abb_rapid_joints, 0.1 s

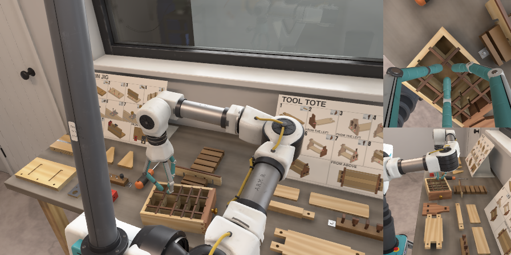R joints 111 11 -85 102 -79 94 -23, 409 113 86, 2 2 -100, 42 -91 -1, 20, tips 0 -16 199, 14 8 200, -14 8 199. Torso joints 219. Base. Camera -216 -365 831, 73 41 -55, 44 -89 -9
MoveAbsJ [111.5,10.8,-85.2,101.8,-78.7,93.5,-23.2], vmax, fine, tool0;
g_MoveTo 19.7;
Set_thumb [0.0,-16.4,199.3];
Set_index [13.8,8.1,199.5];
Set_middle [-14.2,8.1,199.2];
Set_torso [219.2];
Set_base [0.0,0.0,0.0];

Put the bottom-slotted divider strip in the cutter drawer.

MoveAbsJ [109.5,10.9,-84.2,90.6,-81.0,96.9,-64.3], vmax, fine, tool0;
g_MoveTo 19.8;
Set_index [13.9,8.1,199.5];
Set_middle [-14.3,8.0,199.1];
Set_base [-0.1,0.0,0.0];
